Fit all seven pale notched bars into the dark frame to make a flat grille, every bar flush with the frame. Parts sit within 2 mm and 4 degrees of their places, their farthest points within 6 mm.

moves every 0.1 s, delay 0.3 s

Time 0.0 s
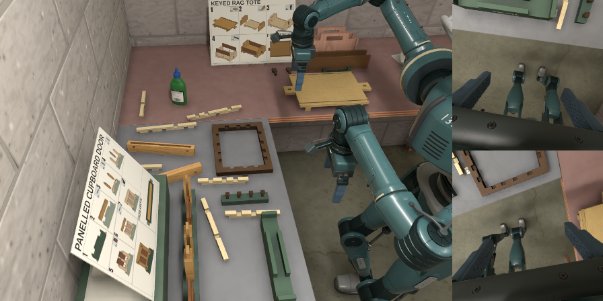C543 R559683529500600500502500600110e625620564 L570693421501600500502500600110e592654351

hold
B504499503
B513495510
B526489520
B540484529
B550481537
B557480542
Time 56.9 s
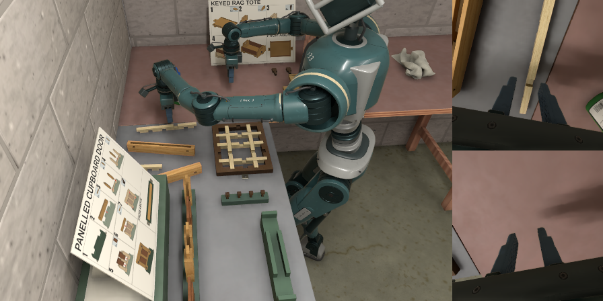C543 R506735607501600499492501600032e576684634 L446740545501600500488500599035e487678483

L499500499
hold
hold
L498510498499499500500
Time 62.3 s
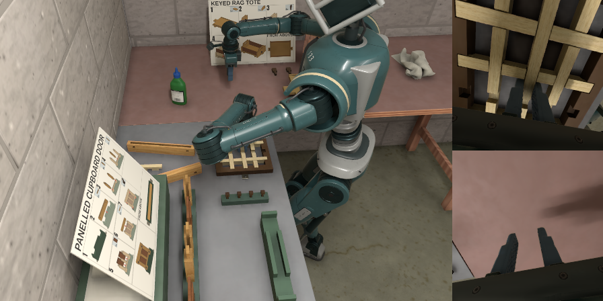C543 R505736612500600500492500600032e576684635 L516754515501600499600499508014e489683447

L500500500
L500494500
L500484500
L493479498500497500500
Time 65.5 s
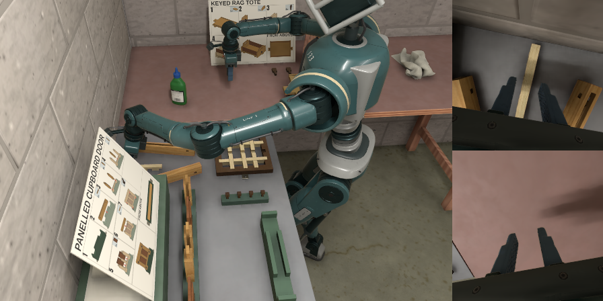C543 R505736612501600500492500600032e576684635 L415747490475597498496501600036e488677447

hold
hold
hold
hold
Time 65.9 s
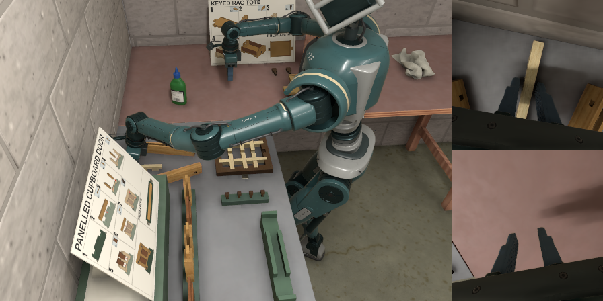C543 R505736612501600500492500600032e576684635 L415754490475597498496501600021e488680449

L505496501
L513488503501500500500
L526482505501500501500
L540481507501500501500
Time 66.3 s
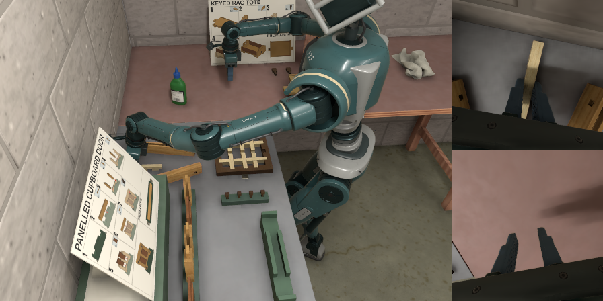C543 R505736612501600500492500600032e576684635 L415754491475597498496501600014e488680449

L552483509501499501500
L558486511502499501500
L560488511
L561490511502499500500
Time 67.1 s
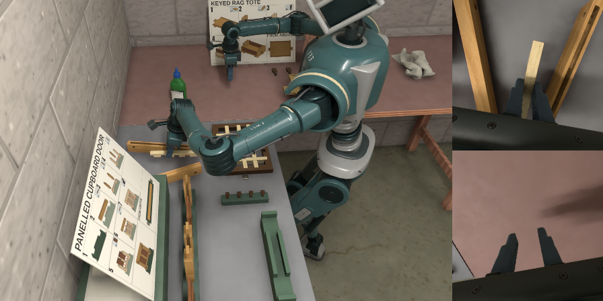C543 R505736612501600500492500600032e576684635 L453742498472596502495496600014e495675429

L561496511
L561498511502500501500e495506511
L560501512502500501500e492510518
L559506512502499500500e490515525
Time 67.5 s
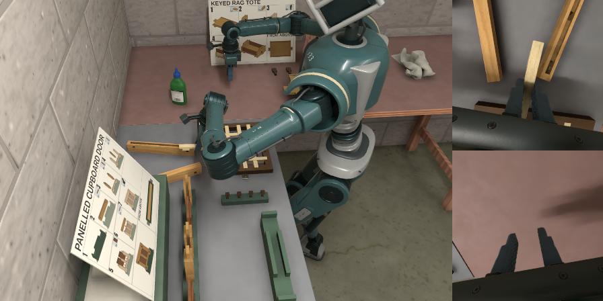C543 R505736612501600500492500600032e576684635 L479739503470595504493493600014e497675426

L549512510501499500500e492522526
L533518507501499500500e497522520
L518517504e500516511
L507510501e500507504
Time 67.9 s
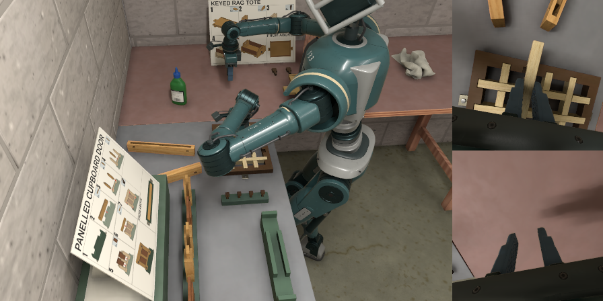C543 R505736612501600500492500600032e576684635 L503740508469595507493491599014e494680433

hold
hold
hold
L499505500
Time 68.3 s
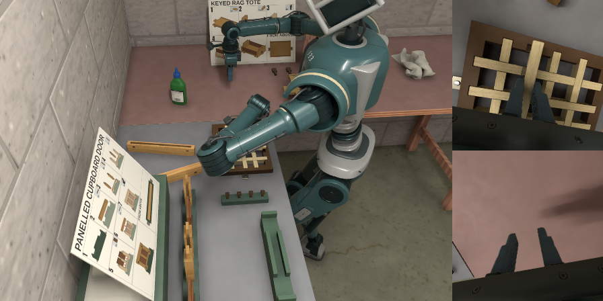C543 R505736612501600500492500600032e576684635 L510745509469595507492490599014e493686439

L498511500
L500511500500501500500
L502507500
L502507499500500499500
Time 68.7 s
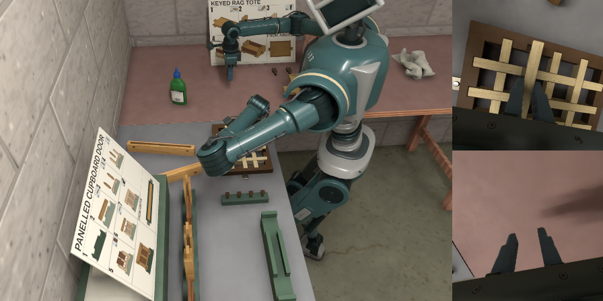C543 R505736612500600500492500600032e576684635 L510747509469595507492490599014e493687439

L502508499499500497500
L500506500500500496500
L499505500500500496500
L499503498
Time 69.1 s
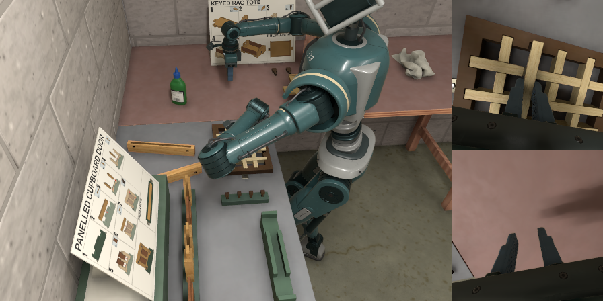C543 R505736612501600500492500600032e576684635 L510750509470595507493490599014e494688438

L499502496
L500502495
L500503496
L500504497497500499500
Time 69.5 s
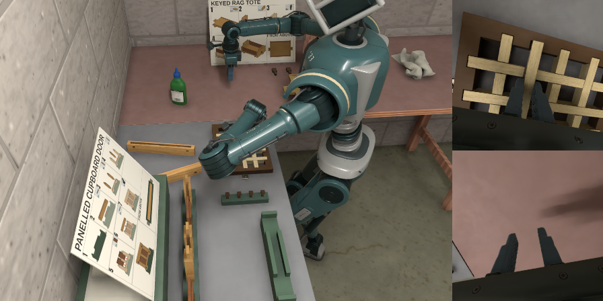C543 R506736612500600500492500600032e576684635 L510751509474596508493490599014e494688437

L500505498494500499500
L500507499492500499500
L500507500492500499500
L500504500495500500500
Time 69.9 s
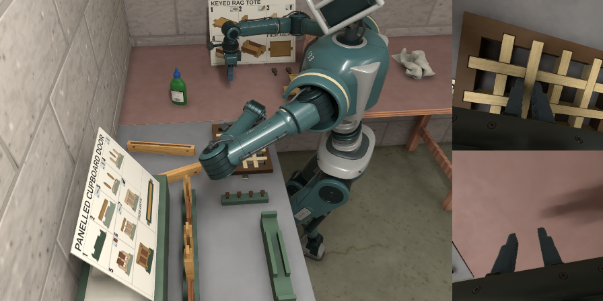C543 R505736612501600500492500600032e576684635 L510752509475597506492492599014e495688436

hold
hold
L500502500500500498518
hold
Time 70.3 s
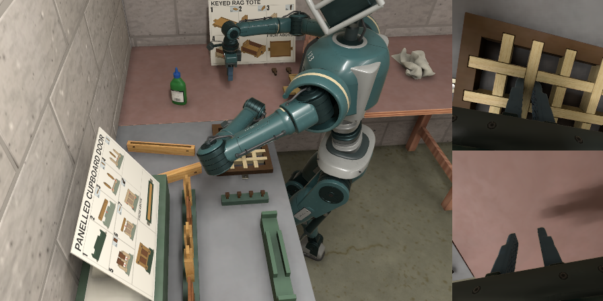C543 R505736612500600500492500600032e576684635 L510753509474596497492501600014e493689443

hold
L500500500
L500498500
L500489500
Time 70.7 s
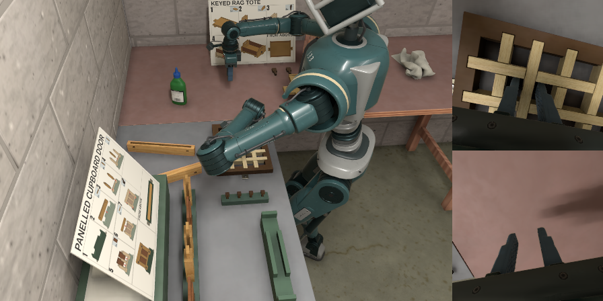C543 R505736612501600500492500600032e576684635 L510754509475597497492501600031e493690443

L499477500
L495463503
L488454505500501500538
L481452509
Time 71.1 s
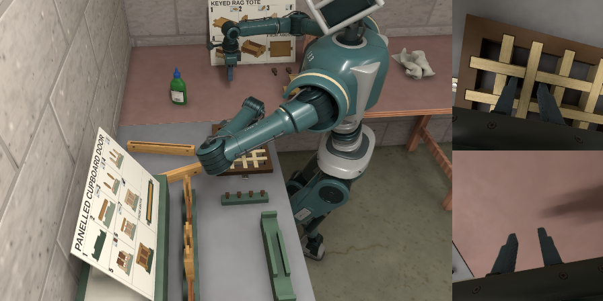C543 R505736612501600500492500600032e576684635 L510751509476597497492501600032e493689442

L476457512
L479466512
L485476508
L492487504
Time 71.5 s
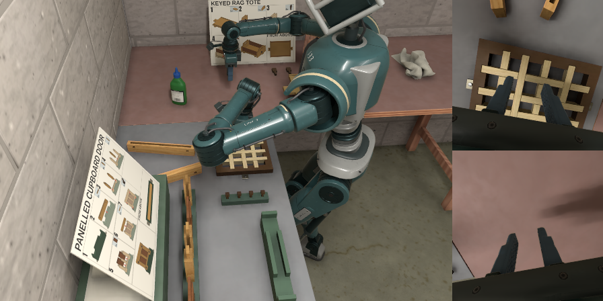C543 R505736612501600500492500600032e576684635 L504732512476597498493500600049e490680443

hold
hold
hold
hold
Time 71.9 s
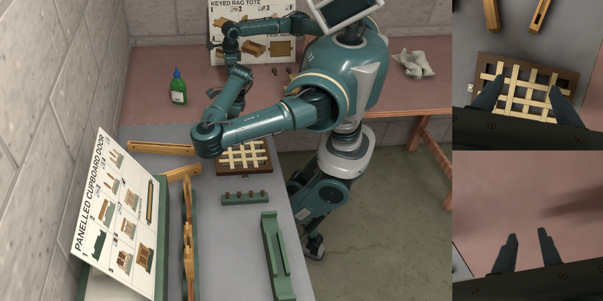C543 R505736612501600500492500600032e576684635 L498724515476597498493500600070e488675444

hold
hold
hold
hold
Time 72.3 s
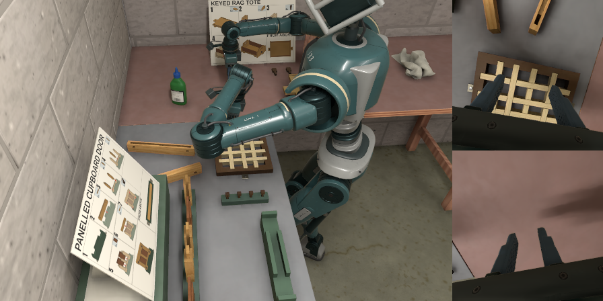C543 R505736612501600500492500600032e576684635 L498724515476597498493500600070e488675445

hold
hold
hold
hold
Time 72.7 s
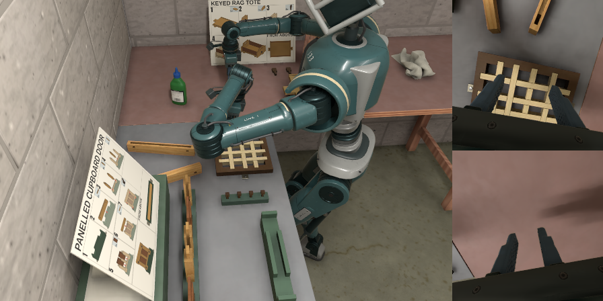C543 R505736612501600500492500600032e576684635 L498724515476597498493500600070e488675445

done
